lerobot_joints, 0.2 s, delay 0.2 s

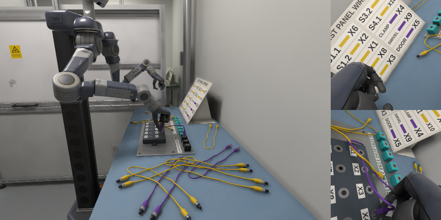R joints 91 53 -110 98 72 -44 -42, 416 -254 64, 7 -2 -100, 67 74 4, 2, tips 14 34 123, 16 56 125, 7 46 63, -10 43 56, -22 42 51. L joints 62 16 -36 112 37 -97 -36, 419 292 176, 0 0 -100, -91 42 0, 10, tips 17 -29 107, 17 -65 108, 7 -43 74, -10 -40 66, -21 -39 59. Torso joints 726. Base. Camera 395 -1159 405, 5 96 -26, 100 -5 -1
{"right_j1.pos": 90.5, "right_j2.pos": 53.1, "right_j3.pos": -110.4, "right_j4.pos": 97.9, "right_j5.pos": 72.3, "right_j6.pos": -44.3, "right_j7.pos": -42.0, "right_grip.pos": 2, "right_thumb_x.pos": 14.1, "right_thumb_y.pos": 34.0, "right_thumb_z.pos": 123.4, "right_index_x.pos": 16.0, "right_index_y.pos": 56.1, "right_index_z.pos": 125.5, "right_middle_x.pos": 6.7, "right_middle_y.pos": 45.5, "right_middle_z.pos": 62.8, "right_ring_x.pos": -10.1, "right_ring_y.pos": 42.6, "right_ring_z.pos": 56.0, "right_little_x.pos": -22.0, "right_little_y.pos": 42.2, "right_little_z.pos": 50.9, "left_j1.pos": 61.7, "left_j2.pos": 16.3, "left_j3.pos": -35.9, "left_j4.pos": 112.3, "left_j5.pos": 37.1, "left_j6.pos": -96.5, "left_j7.pos": -35.8, "left_grip.pos": 10, "left_thumb_x.pos": 17.3, "left_thumb_y.pos": -29.3, "left_thumb_z.pos": 106.6, "left_index_x.pos": 17.4, "left_index_y.pos": -65.1, "left_index_z.pos": 107.9, "left_middle_x.pos": 6.6, "left_middle_y.pos": -43.3, "left_middle_z.pos": 74.0, "left_ring_x.pos": -9.9, "left_ring_y.pos": -40.5, "left_ring_z.pos": 66.1, "left_little_x.pos": -20.9, "left_little_y.pos": -39.5, "left_little_z.pos": 59.4, "t1.pos": 726.5, "forward.pos": 0.0, "left.pos": 0.0, "turn_left.pos": 0.0}

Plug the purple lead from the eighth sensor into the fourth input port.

{"right_j1.pos": 90.3, "right_j2.pos": 52.6, "right_j3.pos": -110.9, "right_j4.pos": 96.6, "right_j5.pos": 72.3, "right_j6.pos": -44.1, "right_j7.pos": -42.7, "right_grip.pos": 0, "right_thumb_x.pos": 17.7, "right_thumb_y.pos": 58.0, "right_thumb_z.pos": 113.8, "right_index_x.pos": 20.6, "right_index_y.pos": 30.8, "right_index_z.pos": 113.7, "right_middle_x.pos": 6.7, "right_middle_y.pos": 45.5, "right_middle_z.pos": 62.6, "right_ring_x.pos": -10.5, "right_ring_y.pos": 42.1, "right_ring_z.pos": 56.5, "right_little_x.pos": -21.7, "right_little_y.pos": 42.2, "right_little_z.pos": 50.8, "left_j1.pos": 61.5, "left_j2.pos": 16.6, "left_j3.pos": -35.9, "left_j4.pos": 112.2, "left_j5.pos": 37.1, "left_j6.pos": -96.5, "left_j7.pos": -35.5, "left_grip.pos": 11, "left_thumb_x.pos": 17.2, "left_thumb_y.pos": -29.4, "left_thumb_z.pos": 106.6, "left_index_x.pos": 17.3, "left_index_y.pos": -64.9, "left_index_z.pos": 107.9, "left_middle_x.pos": 6.6, "left_middle_y.pos": -43.3, "left_middle_z.pos": 74.2, "left_ring_x.pos": -9.9, "left_ring_y.pos": -40.4, "left_ring_z.pos": 66.5, "left_little_x.pos": -20.9, "left_little_y.pos": -39.9, "left_little_z.pos": 58.6, "t1.pos": 725.8, "forward.pos": -0.1, "left.pos": -0.1, "turn_left.pos": 0.0}
